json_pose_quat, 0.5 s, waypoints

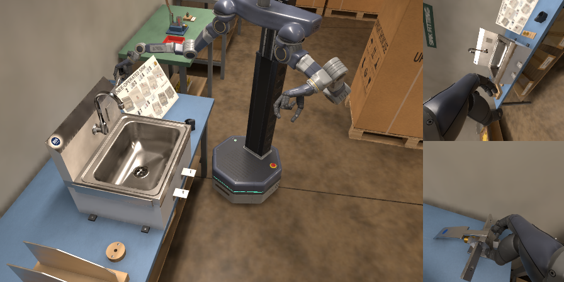R 516 -664 827, 42 26 -87, 53 -85 0, 28, tips 14 24 124, 24 66 126, 7 67 125, -10 43 55, -22 41 51. L 458 474 1174, 54 20 -82, -47 88 -10, 37, tips 15 -21 124, 24 -73 125, 6 -73 125, -10 -41 66, -22 -39 60. Base. Camera 1318 924 1927, -52 -51 -69, -71 70 2
{"right": {"position": [0.516, -0.664, 0.827], "rotation": [0.071, -0.930, -0.265, -0.245], "gripper": 0.028, "thumb": [0.014, 0.024, 0.124], "index": [0.024, 0.066, 0.126], "middle": [0.007, 0.067, 0.125], "ring": [-0.010, 0.043, 0.055], "little": [-0.022, 0.041, 0.051]}, "left": {"position": [0.458, 0.474, 1.174], "rotation": [0.301, -0.247, 0.920, 0.028], "gripper": 0.037, "thumb": [0.015, -0.021, 0.124], "index": [0.024, -0.073, 0.125], "middle": [0.006, -0.073, 0.125], "ring": [-0.010, -0.041, 0.066], "little": [-0.022, -0.039, 0.060]}, "base": [0.000, 0.000, 0.000]}

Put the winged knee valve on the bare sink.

{"right": {"position": [0.530, -0.655, 0.885], "rotation": [0.051, -0.945, -0.271, -0.177], "gripper": 0.013, "thumb": [0.020, 0.063, 0.108], "index": [0.021, 0.046, 0.118], "middle": [0.005, 0.048, 0.116], "ring": [-0.010, 0.044, 0.055], "little": [-0.021, 0.041, 0.052]}, "left": {"position": [0.457, 0.474, 1.173], "rotation": [0.301, -0.248, 0.920, 0.028], "thumb": [0.015, -0.020, 0.124], "index": [0.025, -0.073, 0.125], "little": [-0.021, -0.039, 0.060]}}
